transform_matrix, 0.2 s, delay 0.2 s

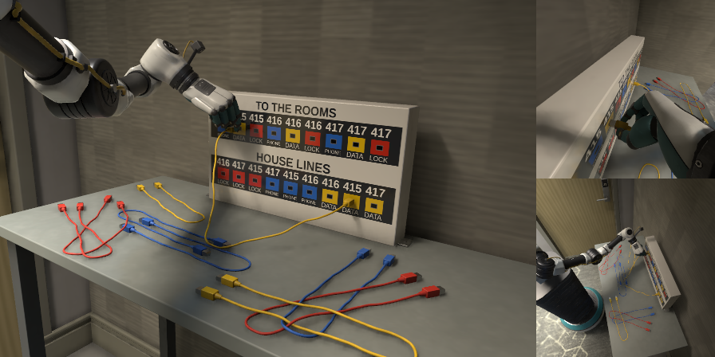R 622 -450 1063, 41 -33 -85, -59 -81 4, 4, tips 16 33 124, 17 58 125, 7 45 63, -10 43 56, -22 42 51. Base. Camera -436 -512 1219, 97 -3 -26, -2 -100 3
matrix: 0.699 -0.588 0.406 0.622 -0.486 -0.808 -0.334 -0.450 0.524 0.037 -0.851 1.063; gripper: 0.004; thumb: 0.016 0.033 0.124; index: 0.017 0.058 0.125; middle: 0.007 0.045 0.063; ring: -0.010 0.043 0.056; little: -0.022 0.042 0.051
base: 0.000 0.000 0.000

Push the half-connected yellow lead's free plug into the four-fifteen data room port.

matrix: 0.677 -0.617 0.400 0.626 -0.516 -0.787 -0.339 -0.451 0.524 0.023 -0.851 1.063; gripper: 0.000; thumb: 0.017 0.042 0.121; index: 0.018 0.049 0.122; middle: 0.006 0.045 0.063; ring: -0.010 0.043 0.055; little: -0.021 0.041 0.051
